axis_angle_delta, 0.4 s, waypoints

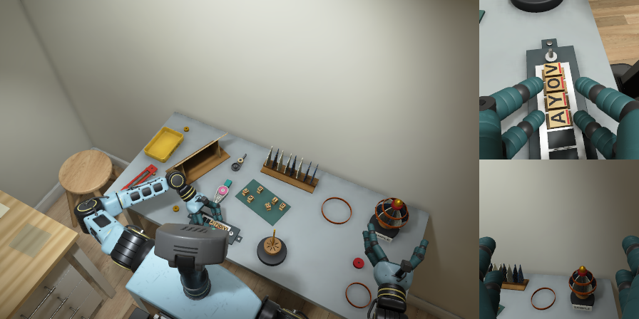R 369 -389 458, 98 19 -9, 18 -98 -7, 112, tips 19 -66 131, 19 66 131, -19 66 131, -19 -66 131. L 375 170 45, -9 -73 -68, -99 13 -1, 28, tips 19 22 131, 19 -22 131, -19 -22 131, -19 22 131. Base. Camera -180 -255 1366, 52 29 -80, 47 -88 -1

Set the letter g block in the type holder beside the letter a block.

right position: 0.0 0.0 0.0
left position: 1.3 -1.2 3.7; rotation: -0.15 -0.06 0.99 3.1; gripper: 2.8; thumb: 0.0 0.0 0.0; index: 0.0 0.0 0.0; middle: 0.0 0.0 0.0; ring: 0.0 0.0 0.0
base: 0.0 0.0 0.0
